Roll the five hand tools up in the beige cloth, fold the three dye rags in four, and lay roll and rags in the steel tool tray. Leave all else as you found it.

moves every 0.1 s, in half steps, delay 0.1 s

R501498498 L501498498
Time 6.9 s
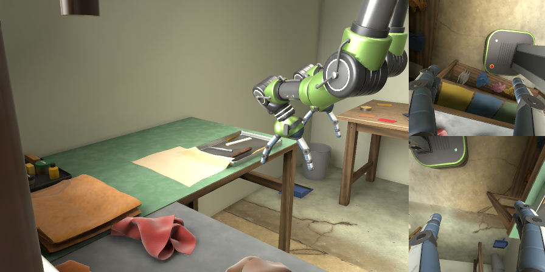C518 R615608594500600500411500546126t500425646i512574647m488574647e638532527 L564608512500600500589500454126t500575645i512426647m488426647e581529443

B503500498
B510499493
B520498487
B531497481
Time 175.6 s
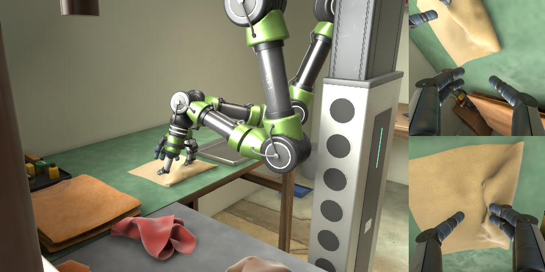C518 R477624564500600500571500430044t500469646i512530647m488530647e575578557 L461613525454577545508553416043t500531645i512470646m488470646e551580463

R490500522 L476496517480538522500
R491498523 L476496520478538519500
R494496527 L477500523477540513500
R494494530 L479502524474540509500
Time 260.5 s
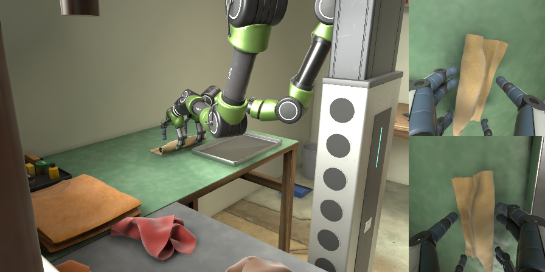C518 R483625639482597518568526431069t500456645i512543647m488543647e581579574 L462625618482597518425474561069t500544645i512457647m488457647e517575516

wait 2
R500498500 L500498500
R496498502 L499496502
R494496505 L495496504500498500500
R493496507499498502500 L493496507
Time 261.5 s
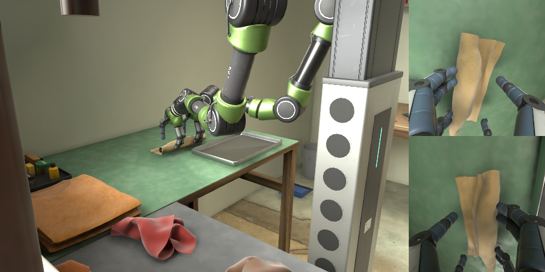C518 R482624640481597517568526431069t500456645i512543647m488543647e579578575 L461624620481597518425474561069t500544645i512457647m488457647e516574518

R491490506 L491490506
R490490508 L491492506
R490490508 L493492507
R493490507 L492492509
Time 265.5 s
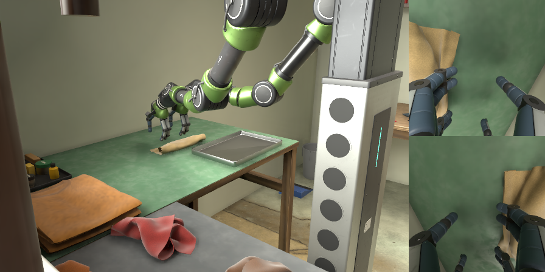C518 R465621657481597517568526431069t500456645i512543647m488543647e561565588 L444621636481597518425474561069t500544645i512457647m488457647e504558538

hold
hold
hold
R505494493 L506494495
R508490488 L510490490
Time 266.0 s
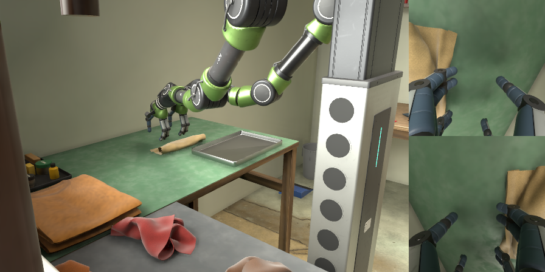C518 R464621657481597517568526431069t500456645i512543647m488543647e560565589 L443621637481597518425474561069t500544645i512457647m488457647e503557538

R514480480 L519482484
R522474471503500499500 L526476477
R529474464 L534474468
R536478459 L540478462
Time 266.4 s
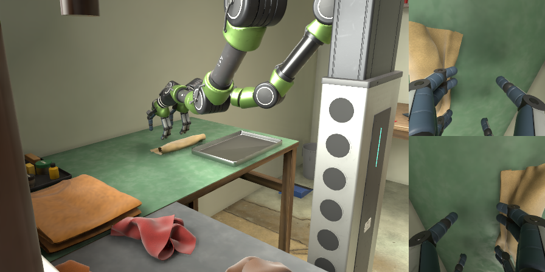C518 R467618654481596518568526432069t500456645i512543647m488543647e562567587 L446618634481597518425474561069t500544645i512457647m488457647e505560536

R538486456 L543486459
R542492453 L546492458
R542498453 L547498457500500500500
R542502456 L546502458
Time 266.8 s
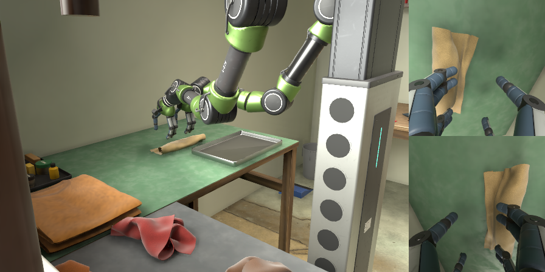C518 R473616647481596519568527432069t500456645i512543647m488543647e569572581 L453616628481597518425474561069t500544645i512457647m488457647e510567528

R534510465 L537512467
R525520474 L526520477
R513524485 L513524487
R506522492 L506522492
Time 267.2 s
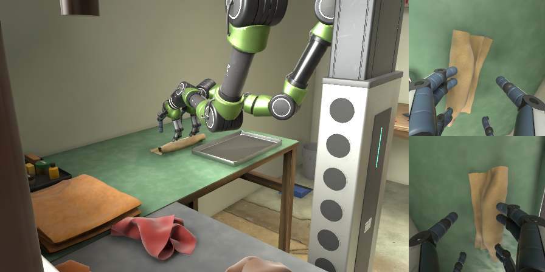C518 R478618642481596519568527432069t500456645i512543647m488543647e575576577 L459618623481597518425474561069t500544645i512457647m488457647e514572522

R502514497 L502514497
R501506498
hold
hold
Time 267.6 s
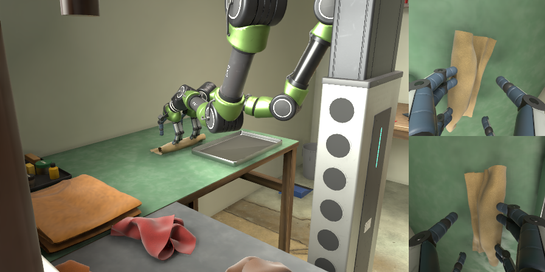C518 R478621641481596519568526432069t500456645i512543647m488543647e576577576 L459621622481597518425474561069t500544645i512457647m488457647e515572521

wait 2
R500500500 L500500500
R500502500 L500502500
hold
R500502500 L501502498
R501502498 L501502498
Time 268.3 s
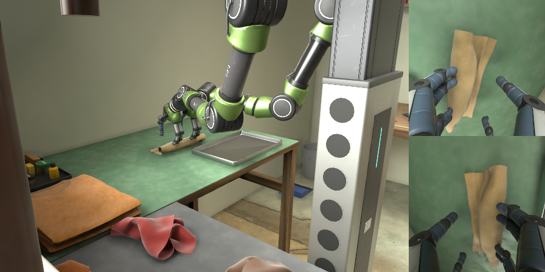C518 R478621641481596519568526432069t500456645i512543647m488543647e576576576 L459621623481597518425474561069t500544645i512457647m488457647e514572521

R499504497 L500504500
hold
hold
R500500500
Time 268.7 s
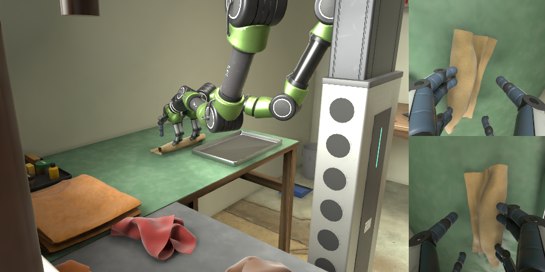C518 R478622641481596519568526432069t500456645i512543647m488543647e576576576 L459622623481597518425474561069t500544645i512457647m488457647e514572521

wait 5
L501500498
R501500498 L501502498
R501502498
R500504500 L499502497
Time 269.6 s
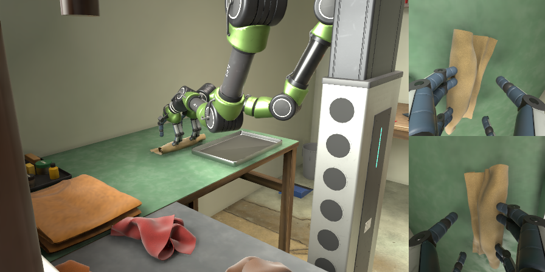C518 R478622642481596519568526432069t500456645i512543647m488543647e576576576 L459622623481597518425474561069t500544645i512457647m488457647e514572521

R500504500
R500504500
L500500500
R500502500 L500502500
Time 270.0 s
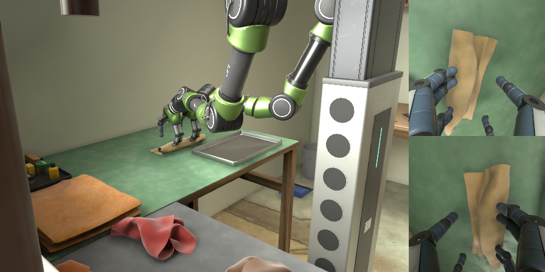C518 R478623642481596519568526432069t500456645i512543647m488543647e576576576 L459623623481597518425474561069t500544645i512457647m488457647e514572521

R500502500
R500502500 L500502500
R498502499 L500502500
R497502501 L499502502
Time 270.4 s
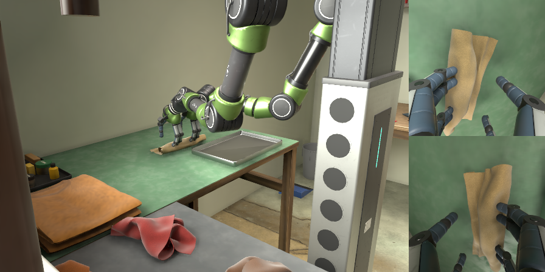C518 R478624642481596519568526432069t500456645i512543647m488543647e576576577 L458623623481597518425474561069t500544645i512457647m488457647e514572522

R496500502 L496504502
R495500504 L495504504
R494500505 L492504504
R494502505 L493500507
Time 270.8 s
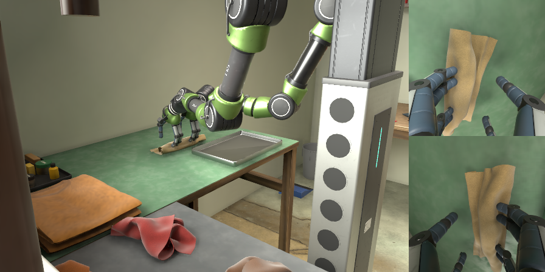C518 R477624643481596519568526432069t500456645i512543647m488543647e575576577 L458624624481597518425474561069t500544645i512457647m488457647e514571522

R493502507 L493500507
R493502507 L492500509
R492502509 L491498506
R492500509 L491498506
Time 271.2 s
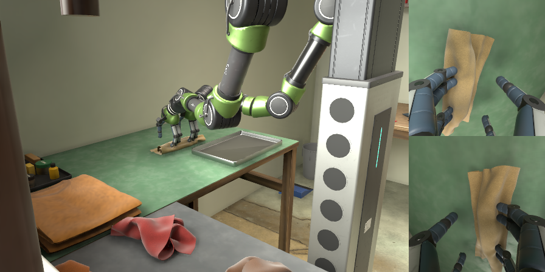C518 R476624644481597518568526432069t500456645i512543647m488543647e573575578 L456624625481597518425474561070t500544645i512457647m488457647e513570524

R493500507 L491498506
R493500507m500500499 L493498507
R493502507 L493500507
R492502509 L493502507
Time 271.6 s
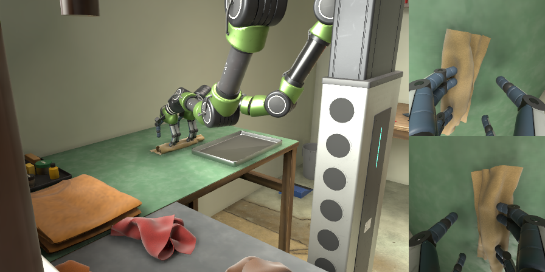C518 R474625645481596518568526432070t500456645i512543647m488543646e572574579 L455624626481597518425474561070t500544645i512457647m488457647e512569526

R492502509m500499500 L490504508
R492502509 L490502508
R493500507 L493500507
R493498507 L493496507m500501500
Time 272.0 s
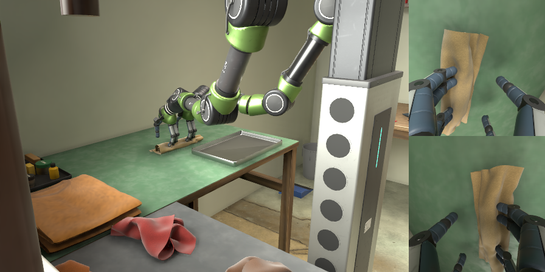C518 R473625647481597518568526432069t500456645i512543647m488543646e570573581 L453625628482597518425474561070t500544645i512457647m488456647e511568527

R493498507m500499501 L493498507
R493500507 L493500507
R495500504
hold
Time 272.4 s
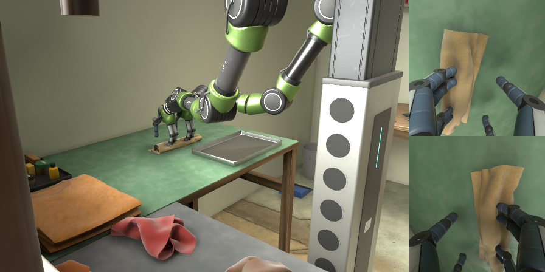C518 R471625648481597518568526432069t500456645i512543647m488543647e568572582 L452625629482597518425474561070t500544645i512457647m488457647e510566529

Lm500501500
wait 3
R500500500 L500498500
R499500502 L497500501
R498500503 L496500502
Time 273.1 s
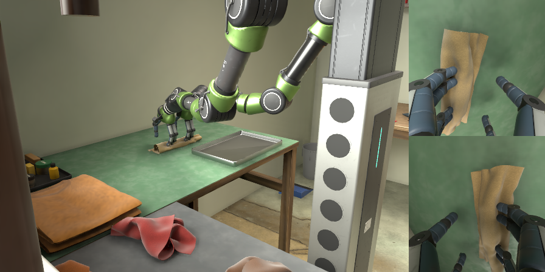C518 R471625648481597518568526432069t500456645i512543647m488543647e568572582 L452625629482597518425474561070t500544645i512457647m488457646e509566530

R495500504 L495500504
R494500505m500499500 L494498505
R493498507 L494498505
R493498507 L493500507
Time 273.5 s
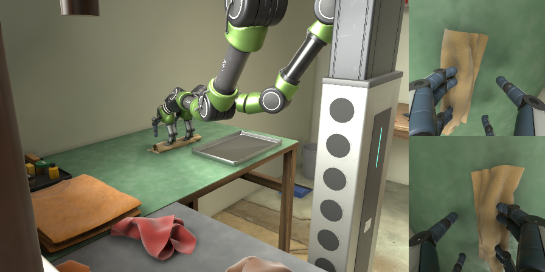C518 R470625649481597518568526432069t500456645i512543647m488543647e567571583 L451625630482597518425474561070t500544645i512457647m488457646e509565531

R492498509 L493498507m500501500
R493498507 L491498506
R493498507 L491498506
R493498507 L491498506
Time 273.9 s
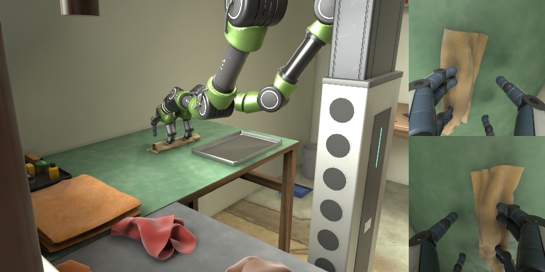C518 R469625651481597518568526432069t500456645i512543647m488543647e565570584 L450625632482597518425474561070t500544645i512457647m488457646e508564532

R493496507 L493498507m500502501
R493498507 L493498507
R493498507 L493496507
R493498507 L491498506m500501500
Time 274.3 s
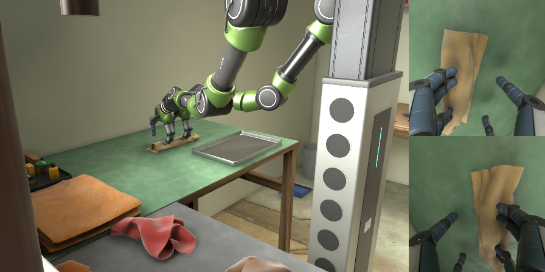C518 R468625652481597518568526432069t500456645i512543647m488543647e564569585 L448625633482597518425474561070t500544645i512457647m488457647e507562534

R491500506 L492498504
R491500506 L491498506
R490500508 L491498506
R492500509 L493498507
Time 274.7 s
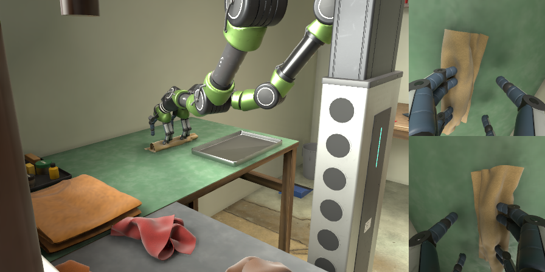C518 R466625653481597518568526432069t500456645i512543647m488543647e562567586 L447624634482597518425474561069t500544645i512457647m488457647e506560536

R493500507 L493498507
R493498507 L493498507m500501499
R493498507 L493498507
R494498505 L494498505
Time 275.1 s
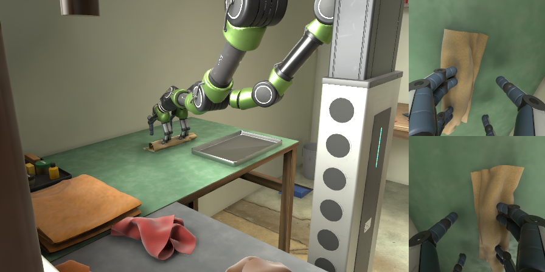C518 R465625655481597518568526432069t500456645i512543647m488543647e560566587 L445624636482597518425474561069t500544645i512457647m488458647e504558538

hold
R500498500 Lm500500501
hold
hold
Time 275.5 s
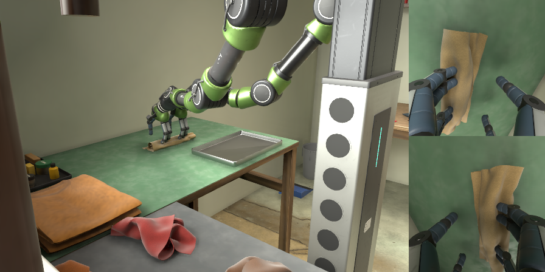C518 R464625656481597518568526432069t500456645i512543647m488543647e559565588 L445624637482597518425474561069t500544645i512457647m488457646e504557539

hold
R501496498 L501496498
R501488498 L501488498m500500499
R501474498e495478504 L501476498e499480502
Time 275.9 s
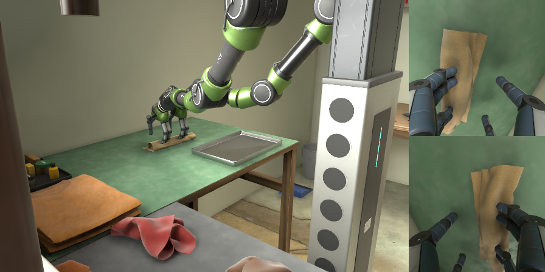C518 R464625656481596518568526432069t500456645i512543647m488543647e560565588 L444624637482597518425474561070t500544645i512457647m488457647e504557539

R501460498e495460504 L501460498e499462502
R501444498m500501500e495446504 L502444497e499448502
R502436497e495442504 L502434497e499444502
R502434497e496442502 L502434497e499444502
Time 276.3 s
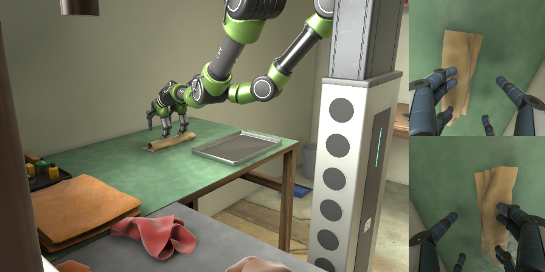C518 R464618656481596519568526432069t500456645i512543647m488543647e560561588 L444618637481597518425474561069t500544645i512457647m488457646e504553538

R501438498e495442504 L501440496m500500501e498442503
R501442498e495440504 L501444496e498442503
R501444498e495440504 L499444497e497440505
R501444498e495440504 L501442498e497440505
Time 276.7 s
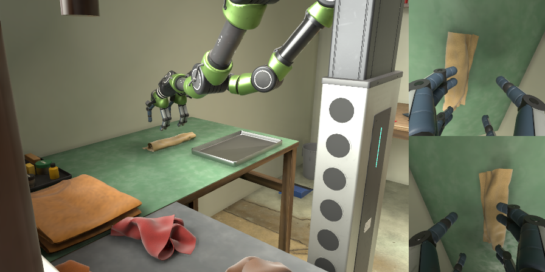C518 R464608656481596519568526432069t500456645i512543647m488543647e560552588 L444608637481597518425474561070t500544645i512457647m488457647e504544538

R501446498e495440504 L501444498e497440505
R501446498e495440504 L502444497e497440505
R501444498e495440504 L502446497e497440505
R501442498e495440504 L501442498e497440505
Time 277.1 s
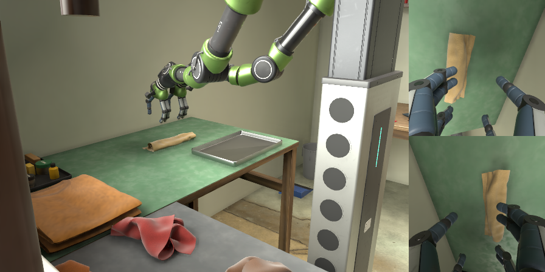C518 R464599656481596519568526432069t500456645i512543647m488543647e560543588 L444599637481597518425474561070t500544645i512457647m488457647e504535538

R502444497e495442504 L501444498e497440505
R502444497e495442504 L501444498e497440505
R502446497e495442504 L502446497e497440505
R501444498e495440504 L502444497e497440505
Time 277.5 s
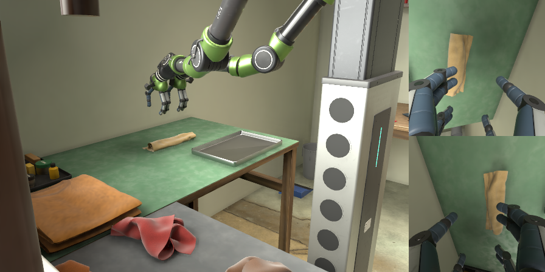C518 R464590656481596519568526432069t500456645i512543647m488543647e560534588 L444590637481597518425474561070t500544645i512457647m488457647e504526538

R501448498e494440505 L502448497e497440505
R501456498e492440504 L501456498e495438507
R501470498e492454504 L499470497e495452507
hold
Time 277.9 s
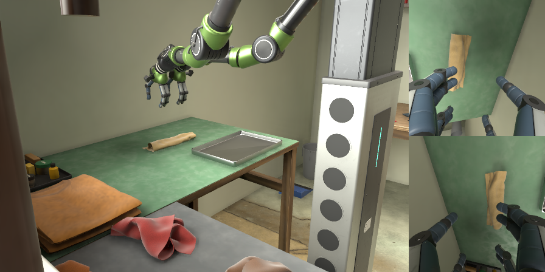C518 R464582656481596519568526432069t500456645i512543647m488543647e560525588 L445582637481597518425474561070t500544645i512457647m488457647e504517538

hold
L501496498
hold
hold
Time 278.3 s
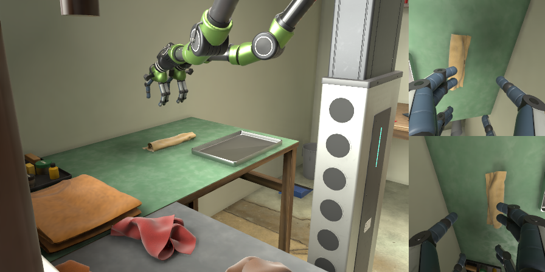C518 R463581656481596519568526432069t500456645i512543647m488543647e559522588 L444581637481597518425474561070t500544645i512457647m488457647e504514539

hold
L502498487501494498500
L500498471501488498500
L497500447505478496500
L495502426506468495500
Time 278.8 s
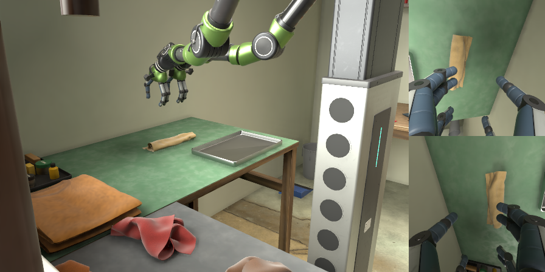C518 R463581656481596519568526432069t500456645i512543647m488543647e560522588 L444581635481597518422475558070t500544645i512457647m488457647e504515537

L495504409507460493500
L494506399506454492500
L494506396506452492500
L494506396506452492500
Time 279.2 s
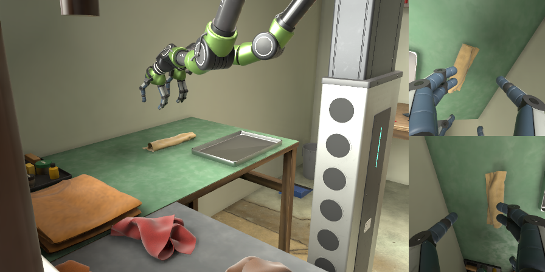C518 R463581656481596519568526432069t500456645i512543647m488543647e560522588 L443582620482597518411476538070t500544645i512457647m488457647e507524527

L494506396507452490500
L494506396507452490500
L492506395507452490500
L494506396506452492500
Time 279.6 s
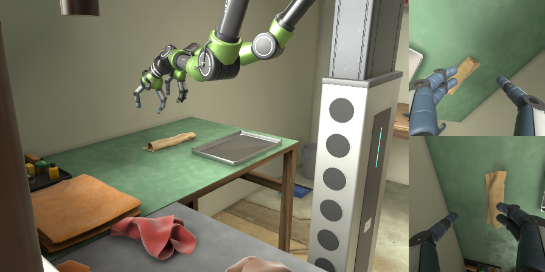C518 R463581656481596519568526432069t500456645i512543647m488543647e560522588 L442583603482597517403480511070t500544645i512457647m488457647e511530517

L494506396506452492500
L494506396506452492500
L493506398506452492500
L494508396506452492500
